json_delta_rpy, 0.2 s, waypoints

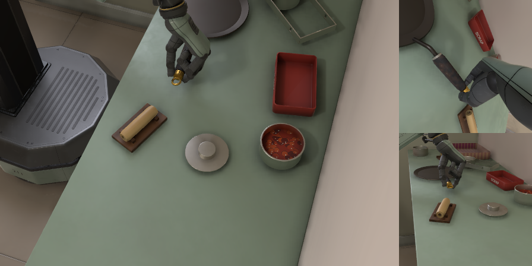R 661 -183 51, -22 -45 -87, 95 9 -29, 7, tips 20 39 148, 21 76 150, 8 54 76, -13 51 67. Camera 1009 -949 1122, -19 49 -85, 93 36 0

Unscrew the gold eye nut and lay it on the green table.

{"arm": {"position": {"x": -1.7, "y": -0.3, "z": 0.2}, "rotation": {"roll": 1.4, "pitch": -13.8, "yaw": -0.2}, "grip": 0.00, "thumb": {"thumb_x": 1.5, "thumb_y": 14.6, "thumb_z": -4.4}, "index": {"index_x": 2.1, "index_y": -14.6, "index_z": -4.3}, "middle": {"middle_x": 0.0, "middle_y": 0.0, "middle_z": -0.1}, "ring": {"ring_x": 0.0, "ring_y": 0.0, "ring_z": -0.1}}}
